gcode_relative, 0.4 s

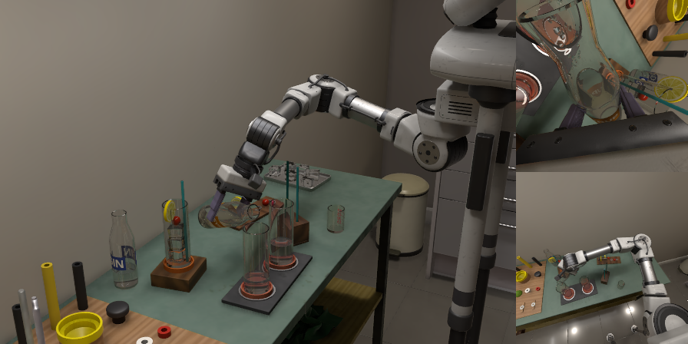R 648 370 1008, 31 34 -89, 50 74 45, 56. Base. Camera -78 1536 1701, 44 -81 -39, -88 -47 -1

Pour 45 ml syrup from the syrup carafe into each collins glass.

G91 G1 X4.2 Y-1.3 Z14.3 A-4.5 B-11.1 C0.4 S46.5
